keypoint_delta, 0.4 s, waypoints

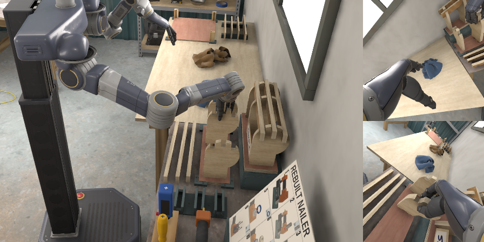R 182 865 1254, -2 100 -2, 2 2 100, 10, tips 15 31 125, 22 55 126, 5 56 124, -13 53 122, -28 53 109. L -71 712 1595, 0 100 0, -100 0 -10, 96, tips 15 12 123, 21 -106 124, 4 -106 125, -13 -107 122, -28 -104 102. Base. Camera 1816, 2 58 81, 100 -3 0

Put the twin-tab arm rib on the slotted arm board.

R500510500500500510499500491t498524492i498486494m500498499r501494497l500499500 L500500500500500500500500500 B500500500
